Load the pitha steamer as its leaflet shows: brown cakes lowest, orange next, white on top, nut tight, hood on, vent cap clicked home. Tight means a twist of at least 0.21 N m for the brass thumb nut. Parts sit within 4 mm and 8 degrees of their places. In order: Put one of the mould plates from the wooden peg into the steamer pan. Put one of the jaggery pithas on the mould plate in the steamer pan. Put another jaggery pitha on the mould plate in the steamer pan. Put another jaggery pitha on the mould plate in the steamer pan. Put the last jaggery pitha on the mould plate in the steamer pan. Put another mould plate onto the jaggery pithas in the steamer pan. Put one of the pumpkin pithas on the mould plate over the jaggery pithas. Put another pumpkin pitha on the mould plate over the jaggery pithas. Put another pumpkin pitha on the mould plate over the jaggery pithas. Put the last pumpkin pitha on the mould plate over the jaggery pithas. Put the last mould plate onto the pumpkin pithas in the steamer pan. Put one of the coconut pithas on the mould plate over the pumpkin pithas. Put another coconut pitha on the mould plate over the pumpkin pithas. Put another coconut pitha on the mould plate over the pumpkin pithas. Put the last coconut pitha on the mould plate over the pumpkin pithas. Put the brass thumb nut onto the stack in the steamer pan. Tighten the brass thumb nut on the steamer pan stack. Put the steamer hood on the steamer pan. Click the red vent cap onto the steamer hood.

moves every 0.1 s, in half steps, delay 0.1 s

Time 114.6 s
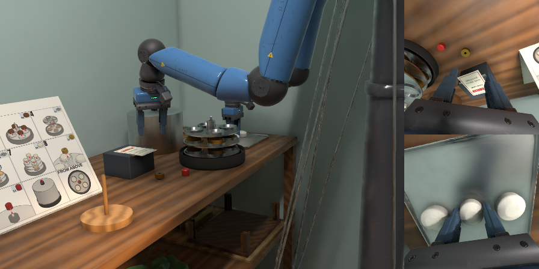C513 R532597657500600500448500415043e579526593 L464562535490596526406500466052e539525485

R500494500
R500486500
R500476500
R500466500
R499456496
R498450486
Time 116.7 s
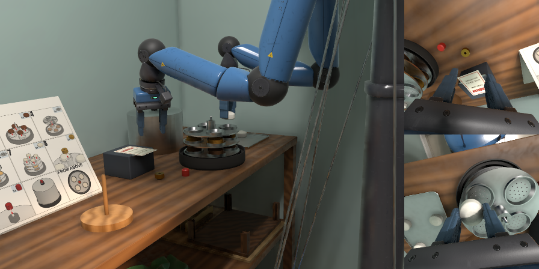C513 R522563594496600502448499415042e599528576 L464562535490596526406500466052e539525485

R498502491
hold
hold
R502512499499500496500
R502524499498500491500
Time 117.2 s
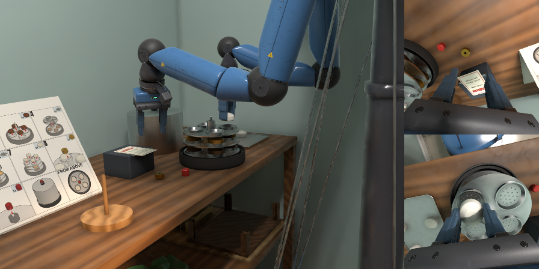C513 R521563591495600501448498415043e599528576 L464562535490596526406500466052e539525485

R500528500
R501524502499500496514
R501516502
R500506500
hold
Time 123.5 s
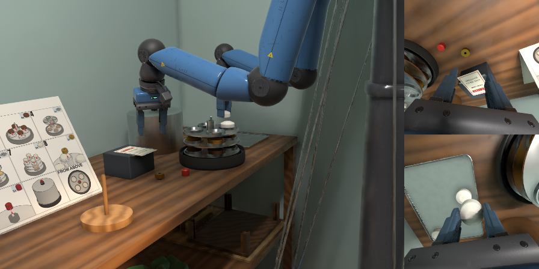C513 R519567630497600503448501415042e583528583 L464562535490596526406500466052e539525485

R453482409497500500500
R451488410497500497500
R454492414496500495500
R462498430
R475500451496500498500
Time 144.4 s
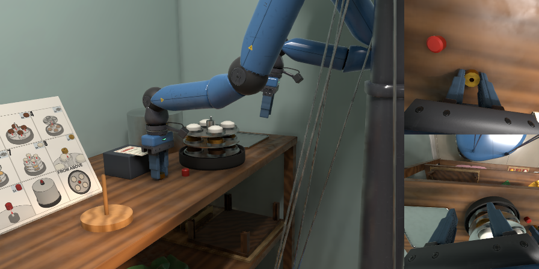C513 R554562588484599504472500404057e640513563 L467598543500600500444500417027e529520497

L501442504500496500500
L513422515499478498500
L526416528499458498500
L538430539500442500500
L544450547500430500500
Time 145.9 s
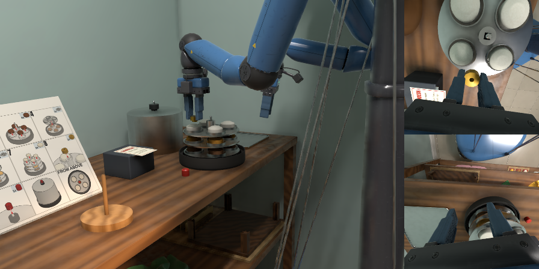C513 R554562588484599504472500404057e640513563 L497559576500600499590500456027e538518510

L545484548500426500500
L541488546502428499500
L534492537502442499500
L525496526501460502500
L513498513501480502500
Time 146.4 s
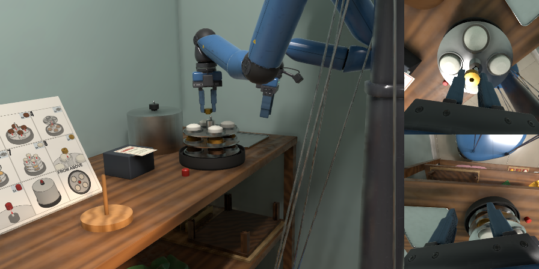C513 R554562588484599504472500404057e640513563 L506556586500600500600500509027e540516516

L504500502500494500500
hold
hold
L500506497
L502512496
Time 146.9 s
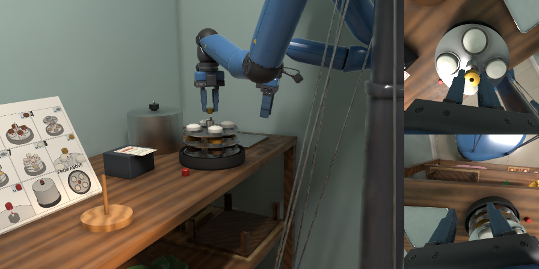C513 R554562588484599504472500404057e640513563 L507557587500600500599500515027e540515517

L503514497
L502512499
L500506500
hold
hold
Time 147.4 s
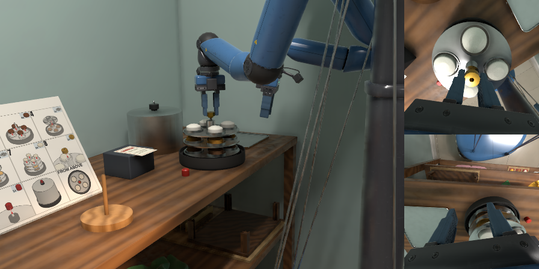C513 R554562588484599504472500404057e640513563 L508560587500600500599500515027e541516516

L500506500
L500512500500504500500
L500510500500524500500
L498504501500550500500
L497502500500578500500
L497502500500598500500
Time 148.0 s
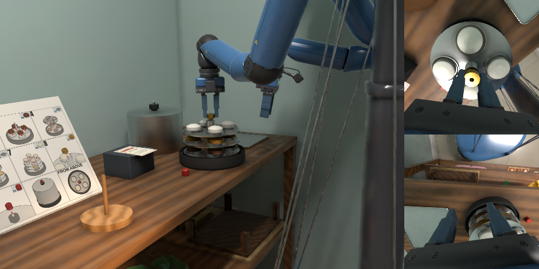C513 R554562588484599505472500404057e640513563 L508561587500600500599500488027e541516516

L497502500500604500500
L498502501500606500500
L498502501500606500500
L498502501500606500500
L498502501500606500500
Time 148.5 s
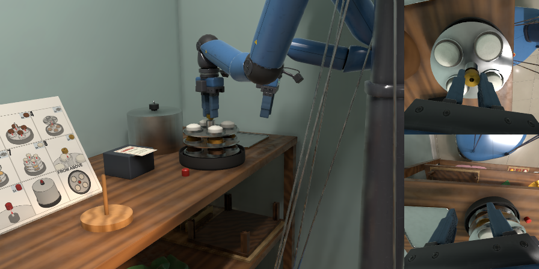C513 R554562588484599505472500404057e640513563 L507561587500600500553500415027e541516516

L498502501500606500500
L498502501500608500500
L500502500500608500500
L500502500500606500500
L500502500500606500500
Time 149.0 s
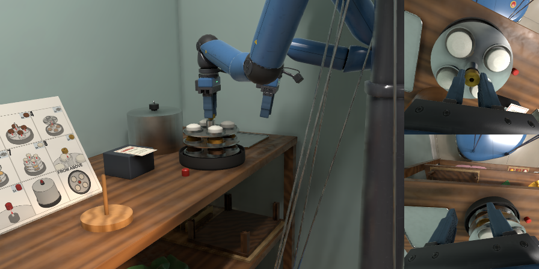C513 R554562588484599504472500404057e640513563 L507561587500600500456500410027e541516516

L500502500500606500500
L500502500500606500500
L499502498500606500500
L499502498498606501500
L499502498498606501500
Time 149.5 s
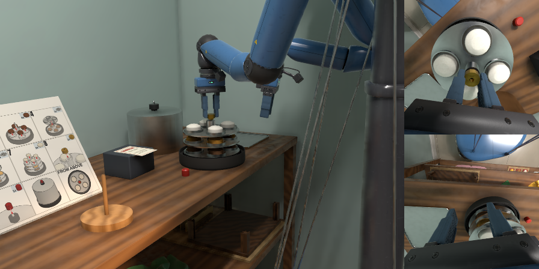C513 R554562588484599504472500404057e640513563 L508561587500600500401500489027e541516516

L499502498500606500500
L499502498500606500500
L499502498500606500500
L499502498500606500500
L499502498500606500500
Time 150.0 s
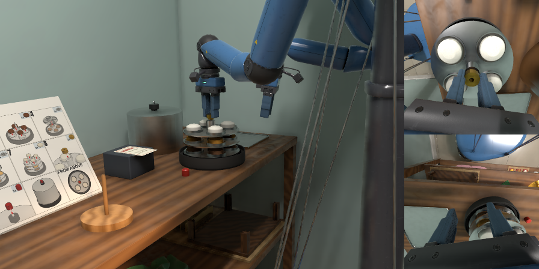C513 R554562588484599504472500404057e640513563 L508561587500600500438500579027e541516516

L499502498500606500500
L497502500500606500500
L497502500500606500500
L497504500500604500513
L497502500500586500500
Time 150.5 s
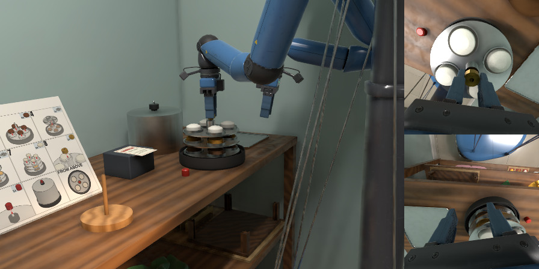C513 R554562588484599505472500404057e640513563 L508562587500600500534500594027e541516516

L497502500500564500500
L497502500500536500500
hold
L500500500
hold
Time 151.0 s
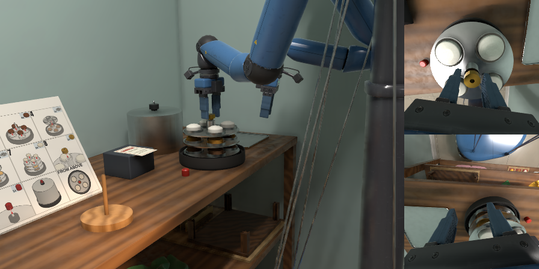C513 R554562588484599504472500404057e639513563 L508562587500600500575500566040e541516516

hold
hold
hold
L500500500500476500500
L500500500500446500500
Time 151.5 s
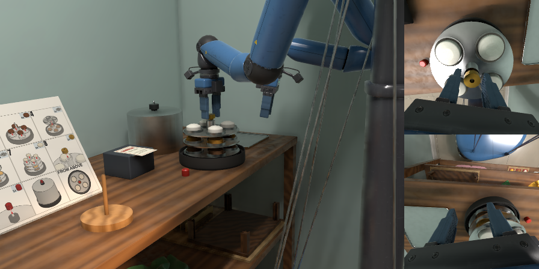C513 R554562588484599504472500404057e640513563 L508562587500600500573500568040e541516516

L500500500500422500500
L500500500501404502500
L500498500501396502500
L502498499500394500500
L502500499499394498500
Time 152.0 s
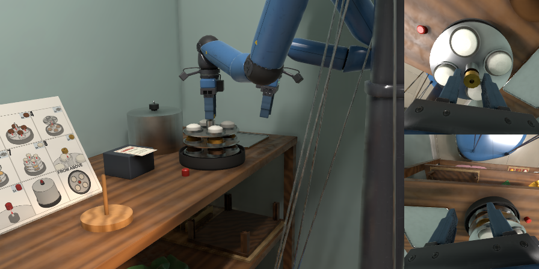C513 R554562588484599504472500404057e640513563 L508562587500600501509499600040e541516515

L500500500500394500500
L498500501500394500500
L500500500500394500500
L500500500500394500500
L500500500500394500500
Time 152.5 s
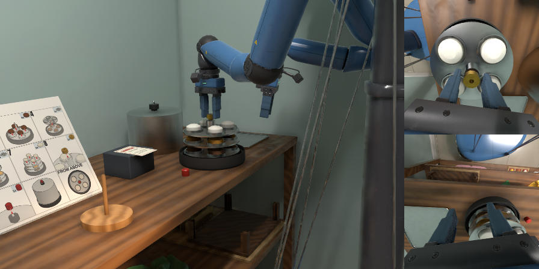C513 R554562588484599504472500404057e640513563 L508562587500600500420500560040e541516516

L500500500500394500500
L500498500500394500500
L500498500500394500500
L500500500500394500500
L502500499500394500500
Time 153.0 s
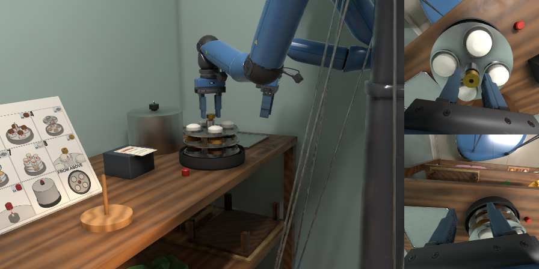C513 R554562588484599504472500404057e640513563 L508562587500600500407500464040e541516516

L500500500500394500500
L500500500500394500500
L500498500500394500500
L500498500501394502500
L500500500501394502500
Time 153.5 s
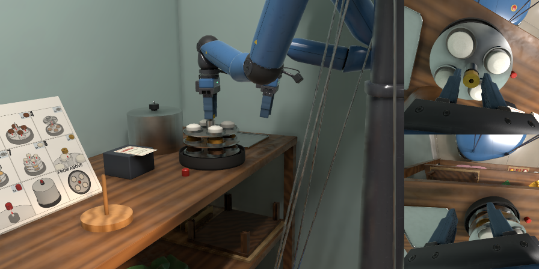C513 R554562588484599504472500404057e640513563 L508562587500600499491499400040e541516516

L502500499500394500500
L500500500502394499500
L500500500502396499500
L500500500500394500500
L500500500500394500500
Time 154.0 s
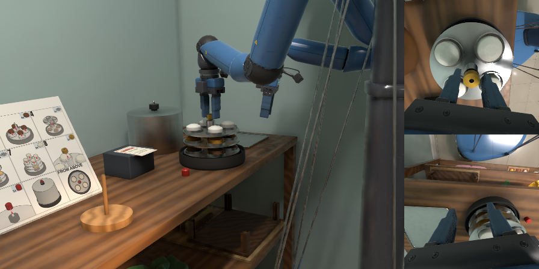C513 R554562588484599504472500404057e640513563 L508562587500600500573500432040e541516516

L500498500500398500460
L500498500500414500500
L500500500500436500500
L500500500500464500500
hold
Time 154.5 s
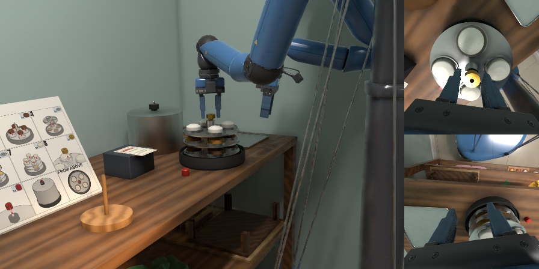C513 R554562588484599504472500404057e640513563 L508562587500600500599500510040e541516516

hold
hold
hold
L500500500500526500500
L500500500500554500500
L499500498500578500500
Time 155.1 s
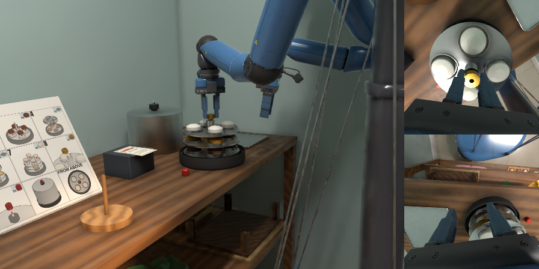C513 R554562588484599504472500404057e640513563 L508562587500600500600500507028e541516516

L499500498500596500500
L499500498500604500500
L499500498500606500500
L499500498500606500500
L499500498500606500500
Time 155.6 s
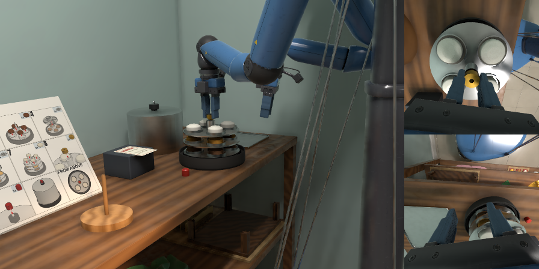C513 R554562588484599504472500404057e640513563 L508562587500600500561500421027e541516516

L499500498500606500500
L499500498500606500500
L499500498500606500500
L500500497500606500500
L500500497500606500500
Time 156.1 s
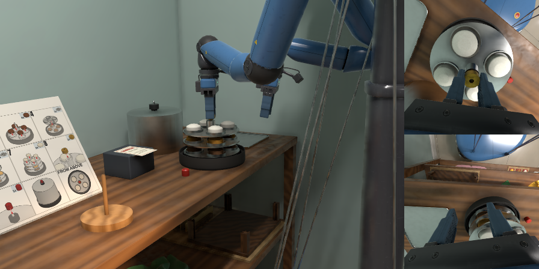C513 R554562588484599504472500404057e640513563 L508562587500600500475500403027e541516516

L500500497500606500500
L500500497500606500500
L499500498500606500500
L499500498500606500500
L499500498500606500500
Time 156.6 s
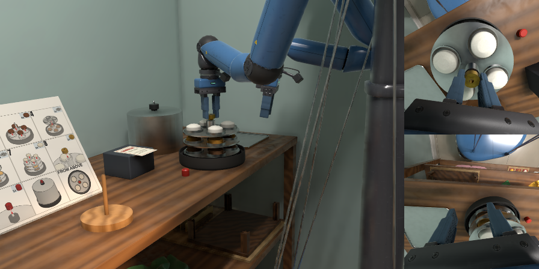C513 R554562588484599504472500404057e639513563 L508562587500600500405500470027e541516516

L499500498500606500500
L499500498500606500500
L499500498500606500500
L499500498500606500500
L499500498500606500500
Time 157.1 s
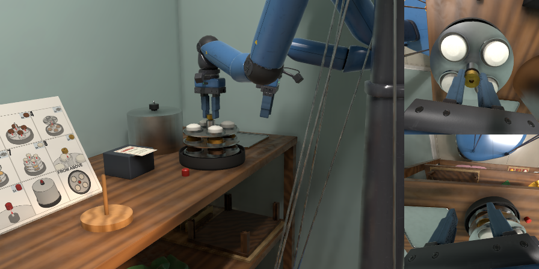C513 R554562588484599504472500404057e640513563 L508562587500600500430500572027e541516515

L499500498500606500500
L499500498500606500500
L499500498500606500500
L499500498500608500500
L499500498500604500513
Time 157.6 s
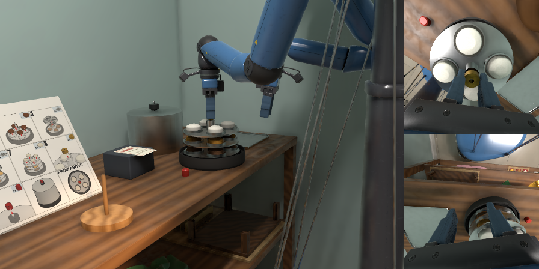C513 R554562588484599504472500404057e640513563 L508562587500600500514500599027e541516515

L499500498500586500500
L499500498500564500500
L499500498500534500500
hold
L500500500500502500500
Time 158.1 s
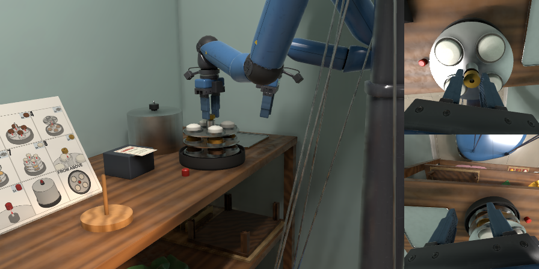C513 R554562588484599504472500404057e639513563 L508562587500600500574500567040e541516515

hold
hold
hold
hold
L500498500500474500500
L500498500500446500500
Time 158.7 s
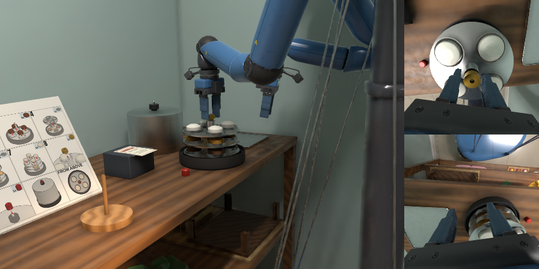C513 R554562588484599504472500404057e639513563 L508562587500600500575500566040e541516515

L500500500500422500500
L502500499500404500500
L502500499500396500500
L500500500500394500500
L500500500500394500500
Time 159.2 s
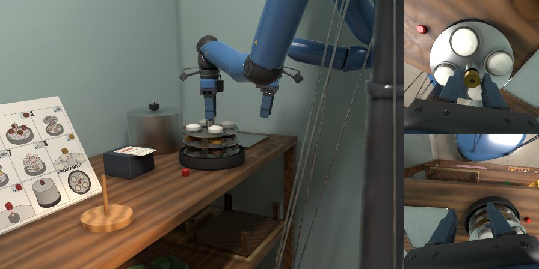C513 R554562588484599504472500404057e640513563 L508562587500600500508500600040e541516515

L500500500500394500500
L500500500500394500500
L500500500500394500500
L500498500500394500500
L500498500500394500500
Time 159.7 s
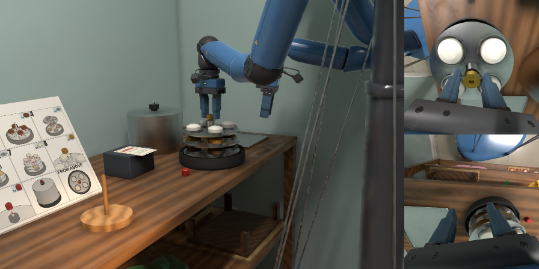C513 R554562588484599504472500404057e640513563 L508562587500600500420499560040e541516515

L500500500500394500500
L500500500500394500500
L500500500500394500500
L500500500500394500500
L500498500502394499500
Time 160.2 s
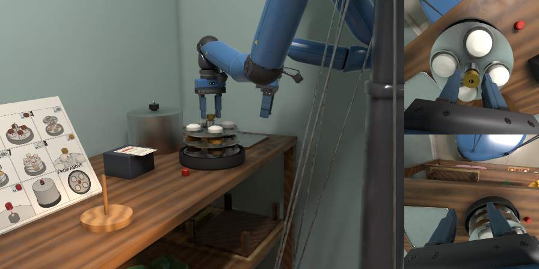C513 R554562588484599504472500404057e640513563 L508562587499600500407499464040e541516516

L500498500502394499500
L500500497500394500500
L502500499500396500500
L500500500500394500500
L500500500500394500500
